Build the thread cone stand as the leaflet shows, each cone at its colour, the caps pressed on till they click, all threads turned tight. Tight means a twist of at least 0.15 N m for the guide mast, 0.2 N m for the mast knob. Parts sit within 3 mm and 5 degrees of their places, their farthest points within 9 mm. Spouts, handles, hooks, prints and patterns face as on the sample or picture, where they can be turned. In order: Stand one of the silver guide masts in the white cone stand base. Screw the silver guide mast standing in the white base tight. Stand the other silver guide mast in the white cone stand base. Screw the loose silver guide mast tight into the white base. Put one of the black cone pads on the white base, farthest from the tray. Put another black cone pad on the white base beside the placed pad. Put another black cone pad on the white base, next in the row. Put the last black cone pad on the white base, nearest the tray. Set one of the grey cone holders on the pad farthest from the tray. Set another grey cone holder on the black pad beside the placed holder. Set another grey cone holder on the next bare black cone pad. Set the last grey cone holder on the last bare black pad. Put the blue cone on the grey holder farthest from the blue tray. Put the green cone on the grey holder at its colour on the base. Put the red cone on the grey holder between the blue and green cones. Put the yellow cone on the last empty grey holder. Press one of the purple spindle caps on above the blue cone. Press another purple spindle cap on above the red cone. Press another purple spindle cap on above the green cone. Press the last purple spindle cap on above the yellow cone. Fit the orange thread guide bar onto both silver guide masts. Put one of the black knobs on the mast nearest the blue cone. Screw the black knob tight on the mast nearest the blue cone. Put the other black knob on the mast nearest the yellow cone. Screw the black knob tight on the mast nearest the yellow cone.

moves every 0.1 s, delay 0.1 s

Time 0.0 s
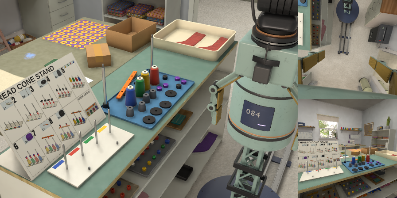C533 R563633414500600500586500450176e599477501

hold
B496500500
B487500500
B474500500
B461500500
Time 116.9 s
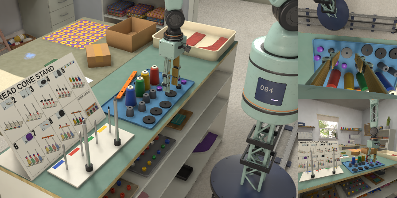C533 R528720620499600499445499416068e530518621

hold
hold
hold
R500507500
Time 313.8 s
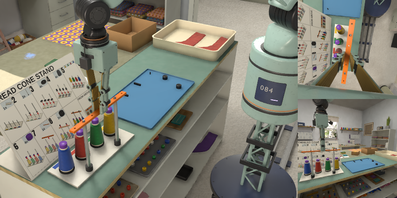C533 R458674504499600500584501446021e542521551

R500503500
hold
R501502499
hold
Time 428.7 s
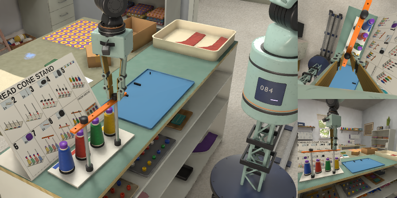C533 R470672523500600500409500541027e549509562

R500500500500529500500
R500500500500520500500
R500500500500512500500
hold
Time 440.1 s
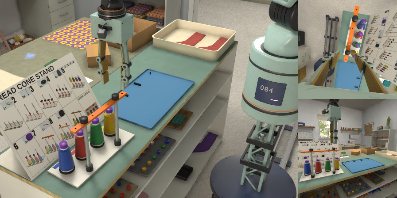C533 R471657523499600500412499547069e556502565

R499491500
R500496500
hold
hold
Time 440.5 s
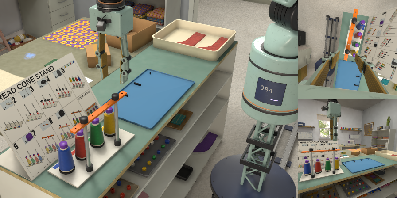C533 R470653523500600500412500547070e558501566

hold
hold
hold
hold
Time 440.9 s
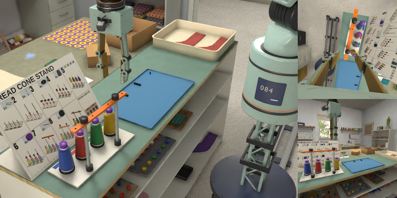C533 R470652523500600500412500547070e558501566

hold
hold
hold
hold
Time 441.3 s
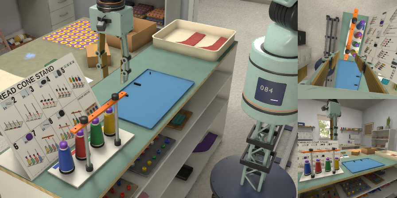C533 R470652523500600500412500547070e558501566

done
